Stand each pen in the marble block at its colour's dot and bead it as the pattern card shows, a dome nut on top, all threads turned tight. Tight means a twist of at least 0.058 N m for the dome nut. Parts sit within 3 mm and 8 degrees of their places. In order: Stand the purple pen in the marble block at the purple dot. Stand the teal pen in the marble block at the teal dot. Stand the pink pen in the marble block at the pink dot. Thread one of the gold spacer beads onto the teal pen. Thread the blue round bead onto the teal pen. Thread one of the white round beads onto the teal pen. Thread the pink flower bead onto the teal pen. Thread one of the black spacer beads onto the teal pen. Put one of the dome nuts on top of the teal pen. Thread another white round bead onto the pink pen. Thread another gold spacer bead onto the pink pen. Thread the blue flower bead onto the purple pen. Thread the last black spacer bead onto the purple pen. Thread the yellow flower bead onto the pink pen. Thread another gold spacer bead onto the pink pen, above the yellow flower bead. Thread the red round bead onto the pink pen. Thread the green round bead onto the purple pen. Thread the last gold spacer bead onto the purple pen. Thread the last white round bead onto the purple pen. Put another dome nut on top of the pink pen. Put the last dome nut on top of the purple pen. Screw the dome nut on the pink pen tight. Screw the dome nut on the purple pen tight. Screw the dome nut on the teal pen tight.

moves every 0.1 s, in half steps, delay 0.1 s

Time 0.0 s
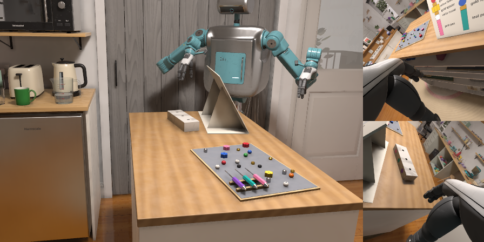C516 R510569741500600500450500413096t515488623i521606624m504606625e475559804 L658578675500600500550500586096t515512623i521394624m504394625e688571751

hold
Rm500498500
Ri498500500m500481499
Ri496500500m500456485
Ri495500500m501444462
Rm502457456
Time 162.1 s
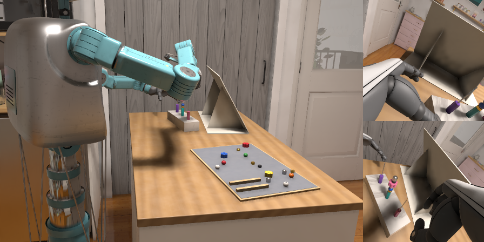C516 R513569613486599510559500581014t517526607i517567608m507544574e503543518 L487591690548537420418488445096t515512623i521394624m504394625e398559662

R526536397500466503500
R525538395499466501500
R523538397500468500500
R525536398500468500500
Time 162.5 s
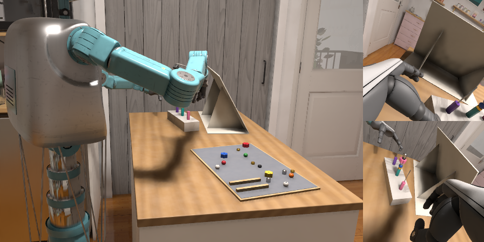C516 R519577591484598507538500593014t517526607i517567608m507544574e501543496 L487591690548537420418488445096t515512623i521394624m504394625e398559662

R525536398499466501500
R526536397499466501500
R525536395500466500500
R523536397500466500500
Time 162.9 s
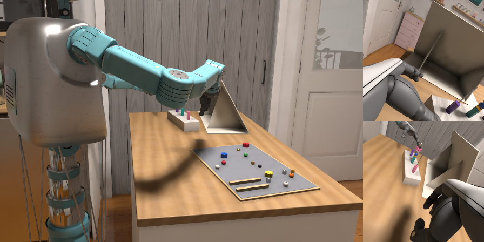C516 R524585569483598503514500599014t517526607i517567608m507544574e496540481 L487591690548537420418488445096t515512623i521394624m504394625e398559662

R523536397500466500500
R523538397499466501500
R525538398497468500500e491490481
R525536398499466499500e496492490
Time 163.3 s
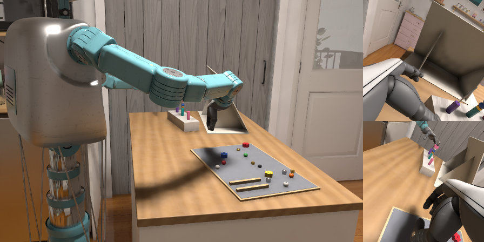C516 R530593546482598498490500600014t517526607i517567608m507544574e493538475 L487591690548537420418488445096t515512623i521394624m504394625e398559662

R523536397499466499500
R522538398500464500500
R523542402499462501500
R519540416497464500500
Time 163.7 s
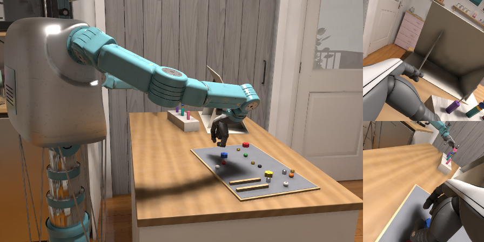C516 R535601524483598495465499594014t517526607i517567608m507544574e493539476 L487591690548537420418488445096t515512623i521394624m504394625e398559662

R514534434497468500500
R508524458497478500500
R504512483
hold
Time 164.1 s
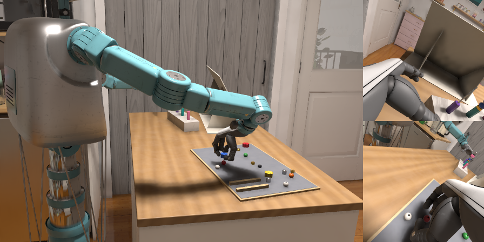C516 R537606515484598492451499587014t517526607i517567608m507544574e495541481 L487591690548537420418488445096t515512623i521394624m504394625e398559662

R500500500499498499500
hold
hold
R488514492
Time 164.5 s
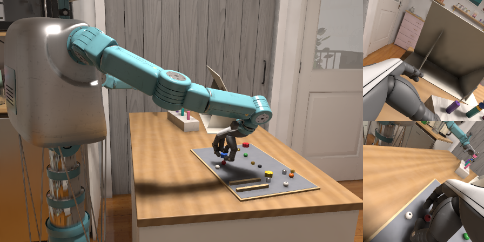C516 R537606515485598491450500587014t517526607i517567608m507544574e495541481 L487591690548537420418488445096t515512623i521394624m504394625e398559662

R478526484
R481530487
R490528495
R497526500
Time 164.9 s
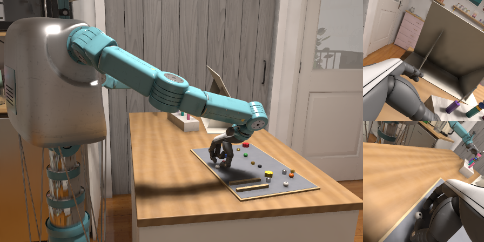C516 R534612512485598491450500587014t517526607i517567608m507544574e493543479 L487591690548537420418488445096t515512623i521394624m504394625e398559662

R500520500
R500512500
hold
hold
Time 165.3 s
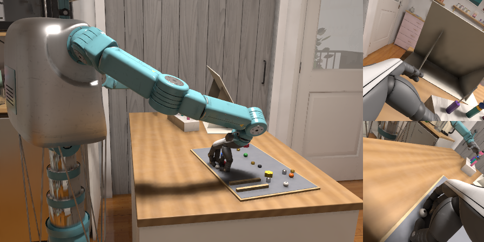C516 R534614512485598491450500587014t517526607i517567608m507544574e493544480 L487591690548537420418488445096t515512623i521394624m504394625e398559662

Rt501503500i501497500
Rt501505500i501495500
Ri501495500
Ri500495500
Rt500502500i500495500
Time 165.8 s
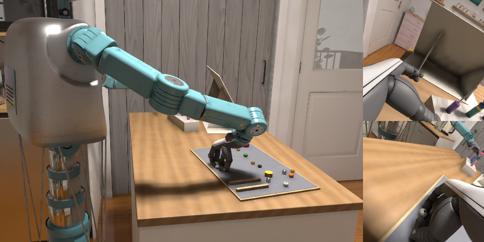C516 R534614512485598491450500587007t518531607i518562608m507544574e493544480 L487591690548537420418488445096t515512623i521394624m504394625e398559662

Rt500502500i500495500
Rt500498499i500499499
Rt500500498i501498498m500500499
Rt500502498i501498498m500500497
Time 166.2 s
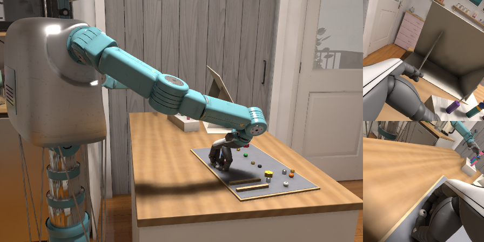C516 R534614512485598491450500587006t518530606i518559608m507544574e493544480 L487591690548537420418488445096t515512623i521394624m504394625e398559662

Rt500504499i500497499
Rm500500497
Ri500496499m500500497
Rm500500497
